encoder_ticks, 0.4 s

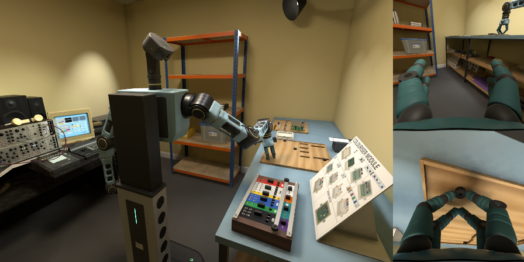R joints 32 43 -18 67 31 -89 -19, 522 -507 878, 7 -25 -97, 96 26 0, 16, tips 18 -13 131, 19 20 131, -19 6 130, -19 -6 130. L joints -9 35 -80 38 48 96 88, 206 261 732, 83 -54 10, -55 -84 4, 112, tips 19 66 131, 19 -66 131, -19 -66 131, -19 66 131. Torso joints 766. Base. Camera -730 -601 1401, 86 42 -28, 44 -90 -2
2410,2533,1848,2815,2400,1038,1835,16,18,-13,131,19,20,131,-19,6,130,-19,-6,130,1947,2443,1142,2483,2593,3139,3052,112,19,66,131,19,-66,131,-19,-66,131,-19,66,131,766,0,0,2048

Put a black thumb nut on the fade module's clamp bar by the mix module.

2404,2547,1856,2842,2409,1016,1837,1,18,-11,131,19,13,130,-19,3,129,-19,-3,129,1947,2443,1142,2483,2593,3139,3052,112,19,66,131,19,-66,131,-19,-66,131,-19,66,131,766,0,0,2048
